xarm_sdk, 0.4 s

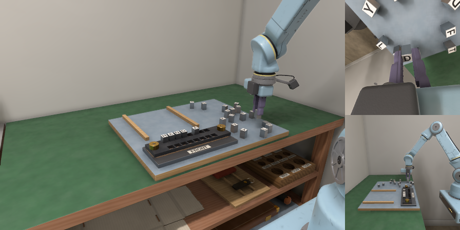R 454 -202 89, 1 -1 -100, 96 -29 1, 15. Camera -37 391 363, 81 -46 -37, -50 -87 0
arm.set_servo_cartesian([453.7, -201.8, 89.0, 179.6, 0.2, 73.4])
arm.set_gripper_position(175)

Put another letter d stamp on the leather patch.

arm.set_servo_cartesian([457.0, -98.0, 99.8, 179.6, 0.2, 44.2])
arm.set_gripper_position(108)
